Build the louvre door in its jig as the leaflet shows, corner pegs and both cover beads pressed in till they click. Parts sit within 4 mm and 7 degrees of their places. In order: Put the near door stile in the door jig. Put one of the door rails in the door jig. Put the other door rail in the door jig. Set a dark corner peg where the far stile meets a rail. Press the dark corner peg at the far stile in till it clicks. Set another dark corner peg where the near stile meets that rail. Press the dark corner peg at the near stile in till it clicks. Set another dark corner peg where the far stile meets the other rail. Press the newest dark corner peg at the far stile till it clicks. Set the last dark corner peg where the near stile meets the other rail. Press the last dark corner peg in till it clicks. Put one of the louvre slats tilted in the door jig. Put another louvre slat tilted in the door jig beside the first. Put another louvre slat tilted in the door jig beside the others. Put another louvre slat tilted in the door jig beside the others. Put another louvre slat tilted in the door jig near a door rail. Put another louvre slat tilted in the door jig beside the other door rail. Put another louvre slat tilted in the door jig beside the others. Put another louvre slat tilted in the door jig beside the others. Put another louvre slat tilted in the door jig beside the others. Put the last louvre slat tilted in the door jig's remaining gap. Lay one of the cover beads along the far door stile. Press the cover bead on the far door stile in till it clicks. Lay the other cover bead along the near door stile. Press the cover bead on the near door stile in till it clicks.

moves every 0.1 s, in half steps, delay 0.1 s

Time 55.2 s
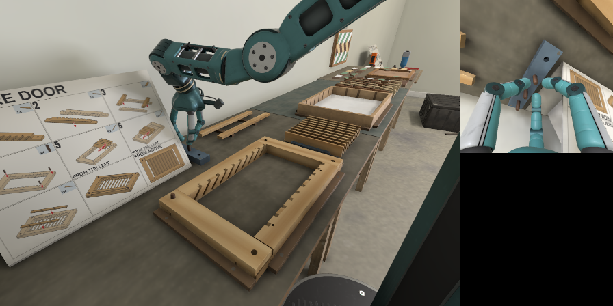C529 R467571412489599495436489424024t500480652i517510652m483510652e521509371

R500526500t500505500i496497500m504498500
R500524500
R500516500t500505500i495497500m504498500
R500506500t500505500i495497500m504498500
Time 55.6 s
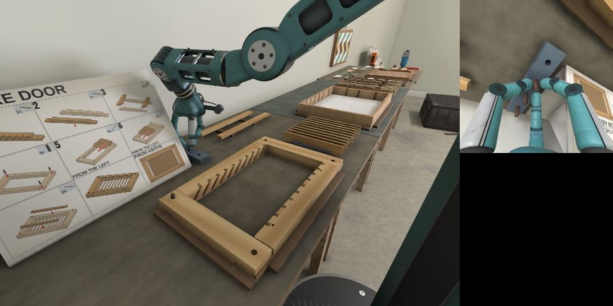C529 R467576412489599494436489424016t500484652i514508653m486508652e520508372

Rt500505500i495497500m504498500
Rt500505500i495497500m504498500
Rt500501500i499499500m501500500
Rt500505497i493496495m507496496
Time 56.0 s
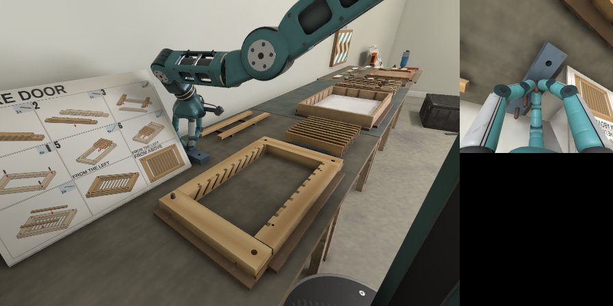C529 R467576412489599494436489424007t500489653i510506654m489507653e520508372

Rt500509494i487492491m513493492
Rt500513492i483490488m517490489
Rt500512494i484491490m516491490
Rt500511494
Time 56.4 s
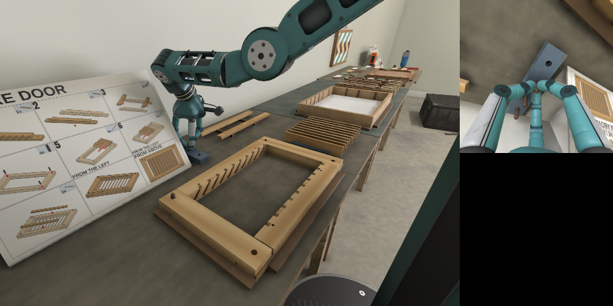C529 R467576412489599494436489424005t500490651i509505652m490506652e520508372

hold
hold
R500488500
R503474500
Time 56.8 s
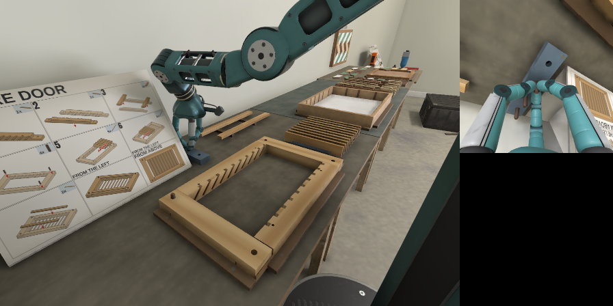C529 R467576412489599494436489424005t500490651i509505652m490506652e520508371

R516460500500494500500
R532452495498484499500
R549454480500474500500
R560460463500466500500
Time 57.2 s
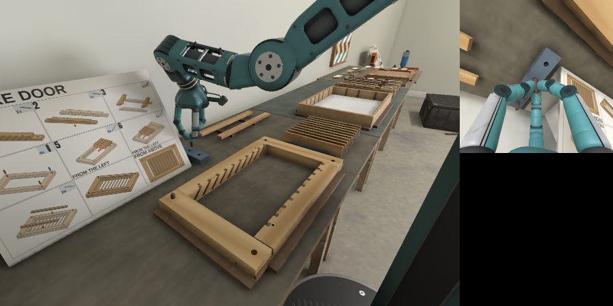C529 R473567411489599494444489418005t500490651i509505652m490506652e527516369

R561470446500462500500
R554478436500462500500
R544486425503462500500
R538490417504460498500
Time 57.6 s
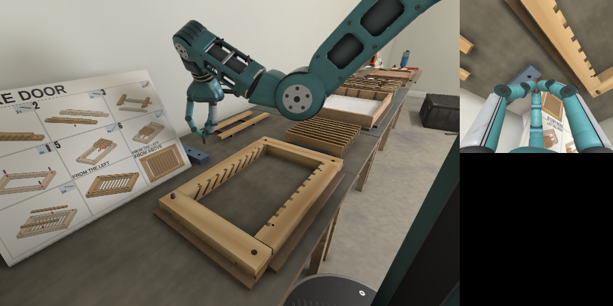C529 R483562400490599492464489407005t500490651i509505652m490506652e536526363

R535492411502460497500
R532494408501462498500
R531494407503462500500
R531496407503462500500
